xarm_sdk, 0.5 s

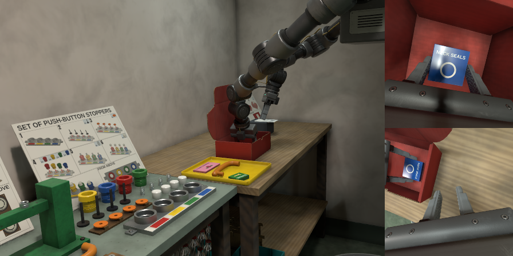R 532 -198 875, 26 26 -93, 49 -86 -10, 30. L 547 -27 759, 1 -40 -91, -100 -2 0, 68. Base. Camera -69 1464 1160, 51 -84 -18, -86 -51 -5
right.set_servo_cartesian([532.2, -198.0, 874.5, -173.7, -20.4, 27.6])
right.set_gripper_position(231)
left.set_servo_cartesian([546.7, -27.1, 758.9, -179.9, -23.8, -89.1])
left.set_gripper_position(528)
base.move(0.0, 0.0, 0.0)

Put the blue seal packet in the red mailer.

right.set_servo_cartesian([532.1, -198.2, 874.5, -173.7, -20.4, 27.6])
left.set_servo_cartesian([546.9, -27.2, 759.1, -179.9, -23.8, -89.0])
left.set_gripper_position(648)
